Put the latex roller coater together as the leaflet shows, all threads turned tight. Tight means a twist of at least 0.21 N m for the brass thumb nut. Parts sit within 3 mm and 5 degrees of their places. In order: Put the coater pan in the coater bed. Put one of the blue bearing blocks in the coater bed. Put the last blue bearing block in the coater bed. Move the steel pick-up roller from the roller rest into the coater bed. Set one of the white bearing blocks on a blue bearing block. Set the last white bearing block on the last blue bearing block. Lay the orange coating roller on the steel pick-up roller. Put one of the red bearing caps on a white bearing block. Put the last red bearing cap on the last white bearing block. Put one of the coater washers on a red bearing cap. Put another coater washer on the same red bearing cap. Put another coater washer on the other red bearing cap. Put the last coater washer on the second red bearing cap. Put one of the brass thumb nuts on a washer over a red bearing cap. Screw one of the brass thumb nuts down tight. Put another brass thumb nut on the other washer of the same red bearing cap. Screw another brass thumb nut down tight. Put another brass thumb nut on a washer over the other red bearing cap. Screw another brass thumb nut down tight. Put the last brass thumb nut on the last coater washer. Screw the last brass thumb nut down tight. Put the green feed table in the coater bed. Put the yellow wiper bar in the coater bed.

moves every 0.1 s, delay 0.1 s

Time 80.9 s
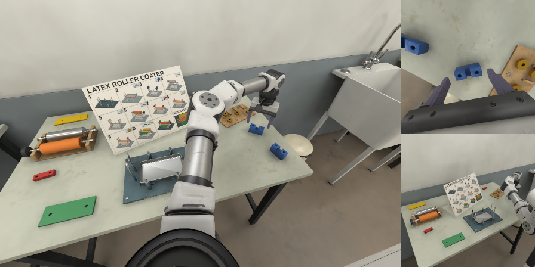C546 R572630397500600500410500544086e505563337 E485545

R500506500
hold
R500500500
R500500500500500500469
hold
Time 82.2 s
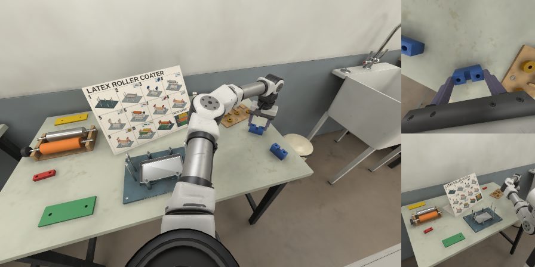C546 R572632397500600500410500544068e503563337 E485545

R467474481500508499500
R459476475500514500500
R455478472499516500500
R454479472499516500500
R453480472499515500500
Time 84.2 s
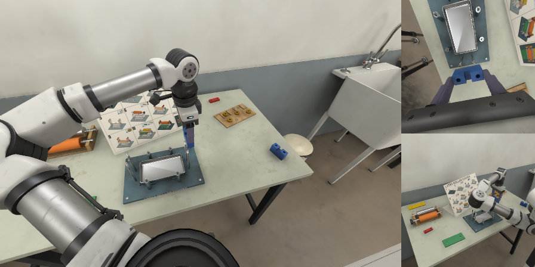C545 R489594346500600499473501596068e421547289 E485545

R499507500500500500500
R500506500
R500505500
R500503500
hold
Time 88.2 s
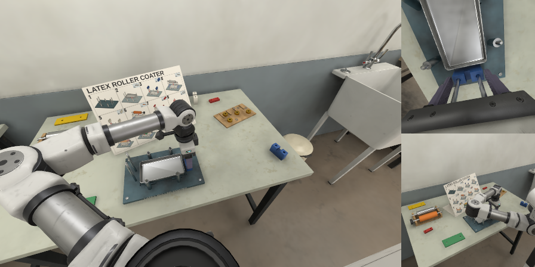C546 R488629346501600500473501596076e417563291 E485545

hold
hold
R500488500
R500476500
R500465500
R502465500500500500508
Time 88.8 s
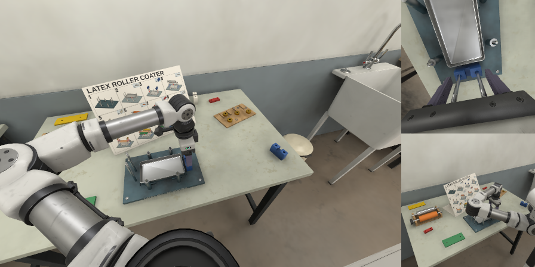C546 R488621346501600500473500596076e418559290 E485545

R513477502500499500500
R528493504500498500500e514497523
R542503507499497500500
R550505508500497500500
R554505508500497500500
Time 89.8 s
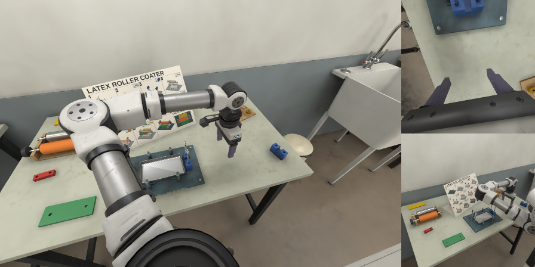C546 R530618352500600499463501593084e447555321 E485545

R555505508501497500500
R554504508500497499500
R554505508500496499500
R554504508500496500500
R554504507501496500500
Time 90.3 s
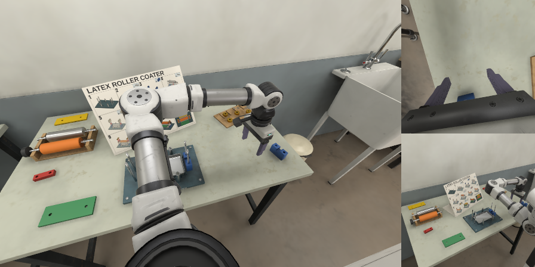C546 R558621357500600499457501590084e472556333 E485545

R553504507501496500500
R552504508
R549504508500497500500
R539504506500497500500
R528503504
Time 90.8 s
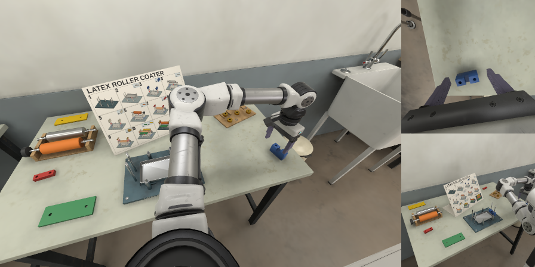C546 R583623360499600499452500588084e496558337 E485545

R514501502501499499500
R505500501
hold
hold
hold
R501511501
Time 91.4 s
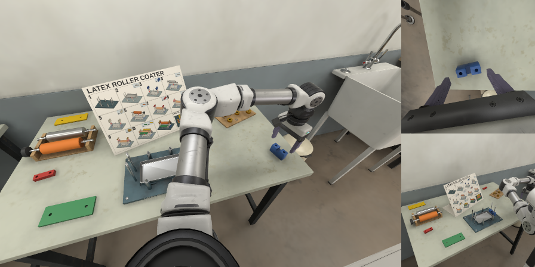C546 R587623361500600500451500587084e500559337 E485545

R502522502
R502526501
R501519500
R500510500
hold
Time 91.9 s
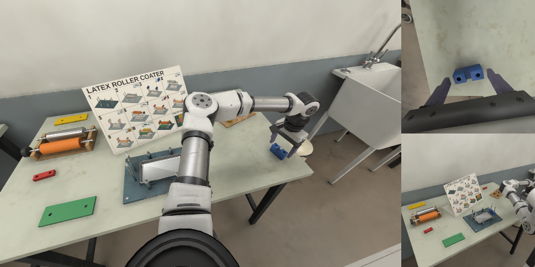C546 R587632361500600500451500587084e501563338 E485545

R500501500
R500500500500500500471
R500500500
hold
hold
hold
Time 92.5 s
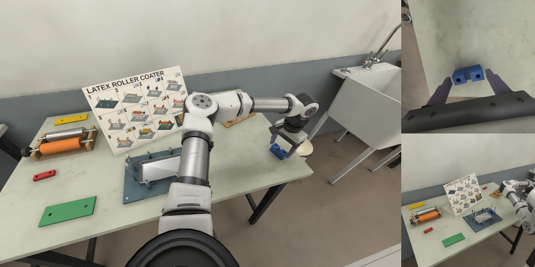C546 R587632361500600500451500587068e501563338 E485545

hold
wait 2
R500484500
R499468500
R495453499
R488450497
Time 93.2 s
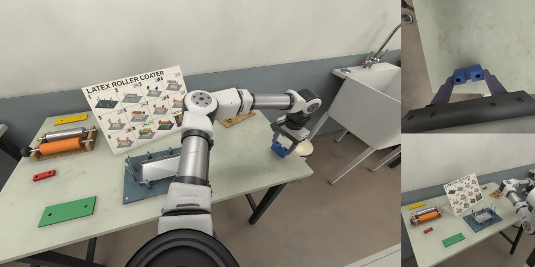C546 R587624361500600500451500587068e500558337 E485545

R474456495500501500500
R460467493499502500500
R450478491499502500500e451490493
R446485490499503500500
R445490489
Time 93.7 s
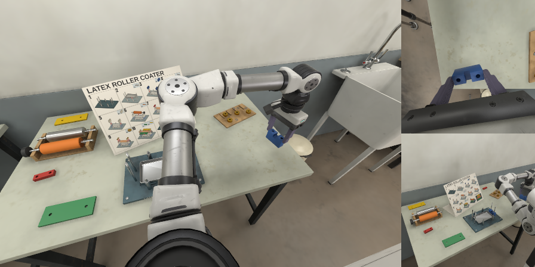C546 R570606358501600500453500588068e480550333 E485545

R445492489500503501500
R444493489500503501500
R444493489
R444493489499502500500
R444493489499503500500
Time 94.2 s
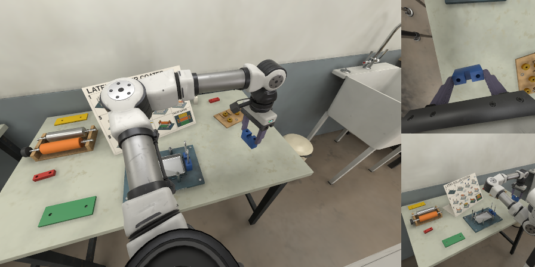C546 R542602352500600500457500590068e453548323 E485545

R444493490499503500500
R444493490500503501500
R445492489500503501500
R445492489
R445493489499502500500e464509461
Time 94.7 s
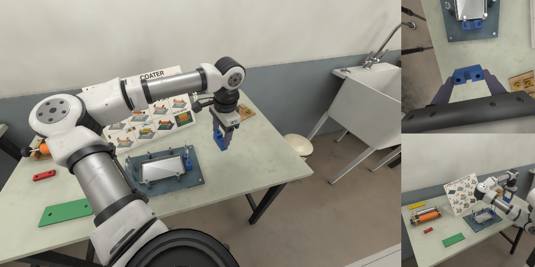C546 R514599347500600500462500593068e431549305 E485545

R444493489499503500500e467511460
R444492490e470511459
R444492489500502501500e474505456
R445493489500503501500e479492451
R445493489500503501500e482491450
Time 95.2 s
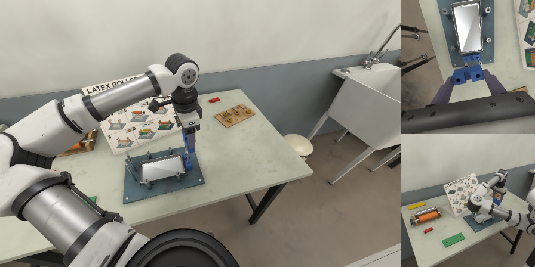C546 R485595341500600499466501594068e416552283 E485545

R444492489500502501500e485496453
R444492489500502500500e489493453
R444493490500503500500e493492456
R445493489500503501500
R445495489500503501500e497498464
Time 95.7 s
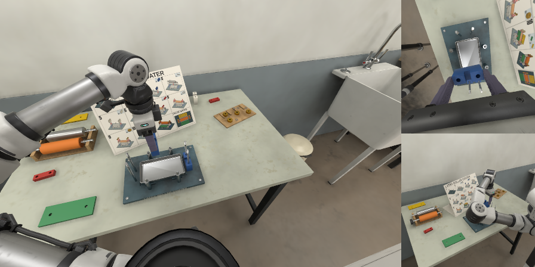C545 R457591336500600499471501596068e410550259 E485545

R447497489e500493466
R460504492499501501500e500496476
R476511495e498505487
R489514499500501500500e498507495
R497511500e498506497
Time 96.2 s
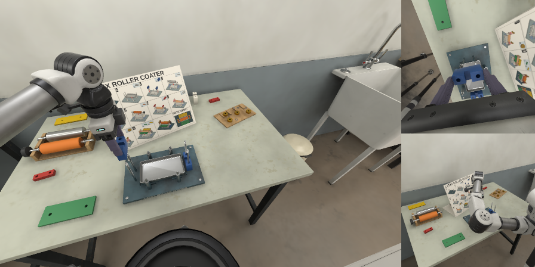C546 R437593332500600499473501596068e409550249 E485545

R500508500
R501506500
R500505500
R500503500
hold
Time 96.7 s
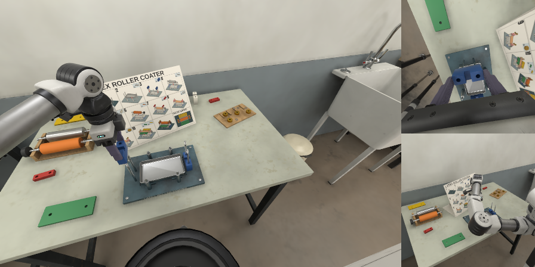C546 R437597332500600499474501597068e409551248 E485545

hold
hold
R501501500
R502503501
R502505502501500499500
R501505502
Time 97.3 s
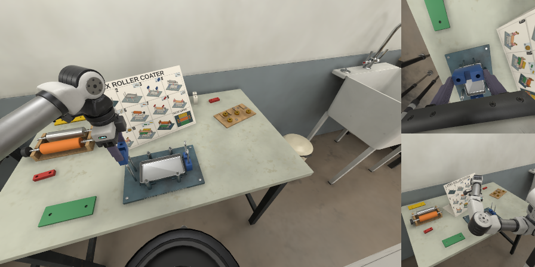C546 R438598332500600499474501597068e409552248 E485545

R500506500
R501506500
R501506500
R500506500
R500506499
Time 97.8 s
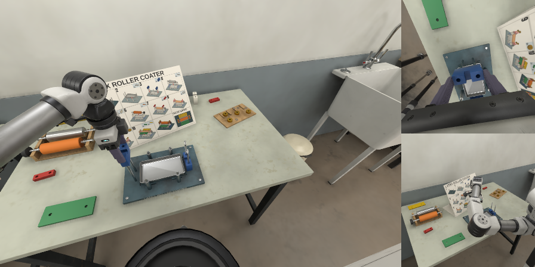C546 R438601333501600500474500596068e408554248 E485545

R500506500
R500506500
R500506500
hold
hold
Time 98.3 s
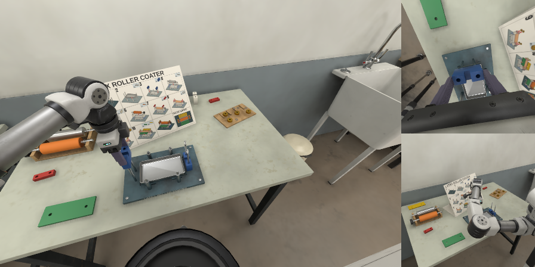C546 R438604332501600500474500597068e408555248 E485545

R500500500
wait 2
R500514500
R500528500
R500538500
R499539499
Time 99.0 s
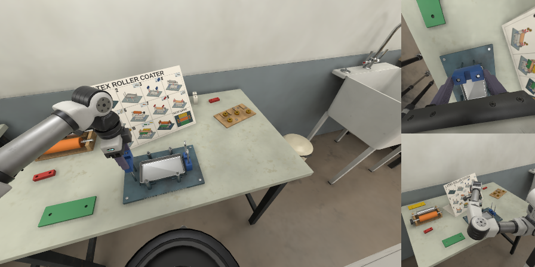C546 R438611332501600500474500596068e407558248 E485545

R500537499
R500533500
R500525500
R500517499
R500508499
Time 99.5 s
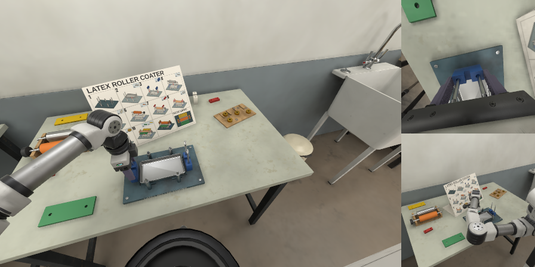C546 R438628332501600500474500597068e406567248 E485545

hold
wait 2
R500500500499500500510
R500500500499500500508
hold
hold
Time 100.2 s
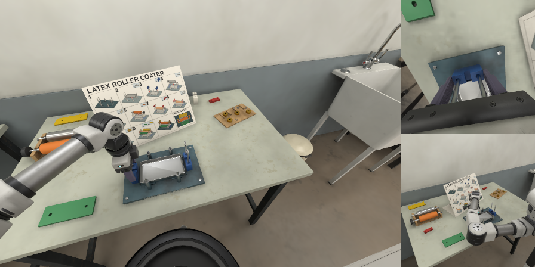C546 R438629332501600500474501597071e406567248 E485545

hold
hold
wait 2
R500488500
R500476500
R500466500
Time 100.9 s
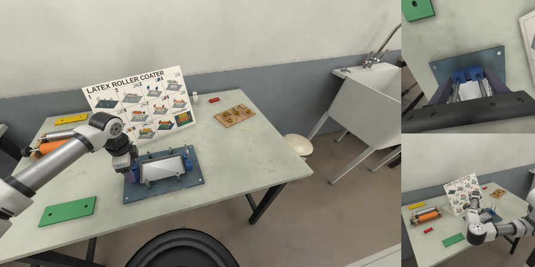C546 R438626332501600500474501597076e407565248 E485545

R500463500
R500461500
R498463503500500499483
R488468514
R477474527500500500500
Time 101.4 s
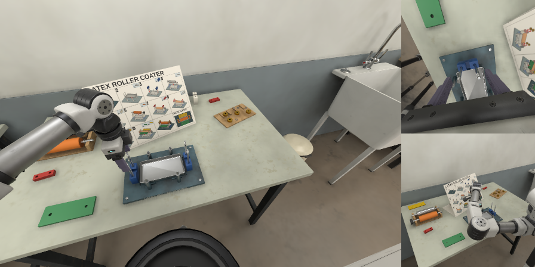C545 R437608333502600500474501597076e408556249 E485545

R469484536
R466492540500499501500
R465498540
R466501538
R475509528
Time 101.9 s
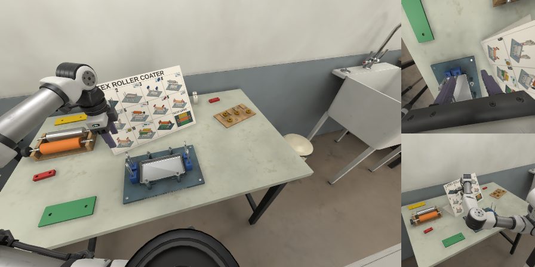C546 R421601352502600499473501596059e410555265 E485545

R485515517
R493513508
R498506503501499500500
hold
hold
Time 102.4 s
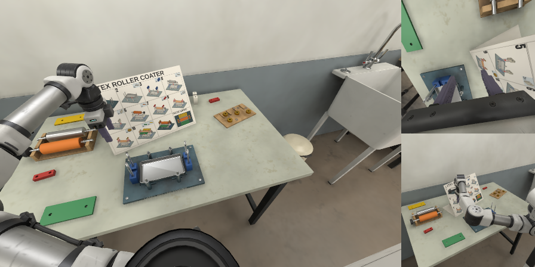C546 R416606358501600500472501596059e410557269 E485545

hold
B500502500
B501506500
B503513500
B506521500
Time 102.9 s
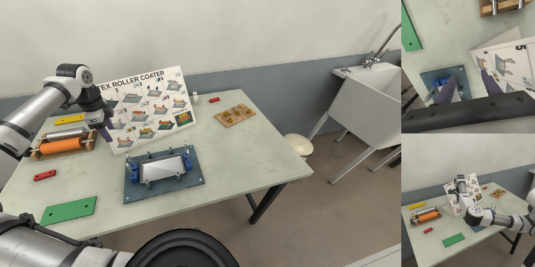C545 R416606358501600500472500596059e409557269 E485545

B508528500
B509533500
R499500500 B510537500
B511540500
B511542500
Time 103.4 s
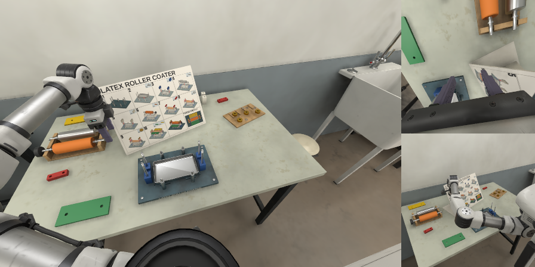C545 R416606358501600500472500596059e408557269 E485545

B511543500
B511542500
B511540501
B510537501
B509533500
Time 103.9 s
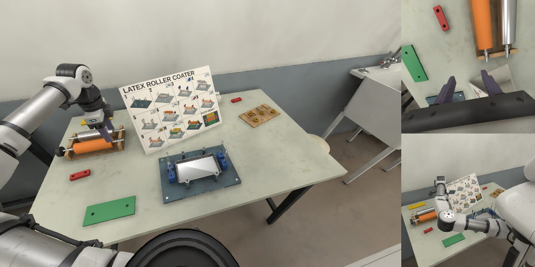C546 R416606358501600500472500596059e410557269 E485545

B507527500
B506521500
B504514500
hold
hold
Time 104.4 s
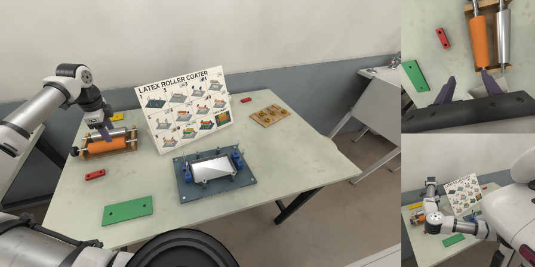C546 R416606358502600500472500596059e410557269 E485545

hold
R491505511 B500501500
R480511523
R471517533500499500500
R469518537500499501500
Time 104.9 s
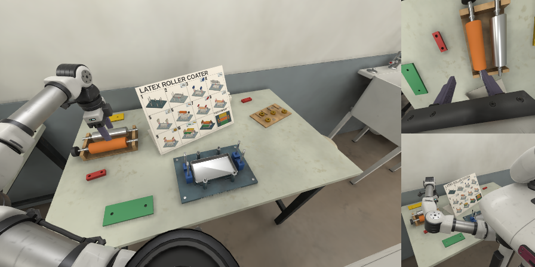C546 R411608364502600500472500596059e412559277 E485545

R467519539
R468519538
R472516532500499501500
R480512524
R489506514
